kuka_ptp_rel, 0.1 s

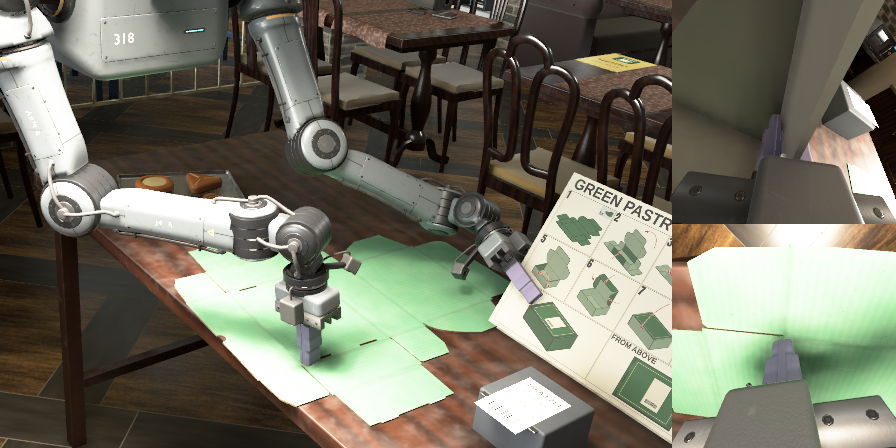R joints 12 -8 -32 83 6 -90 112, 464 21 796, 10 7 -99, -99 -8 -11, 0. L joints 29 -5 71 61 -65 -41 -2, 631 389 856, 90 -32 -31, -14 -86 49, 7. Torso joints 469. Base. Camera 1226 -771 1545, -62 66 -43, 70 71 9

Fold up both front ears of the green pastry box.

L: GRIP(0.2)
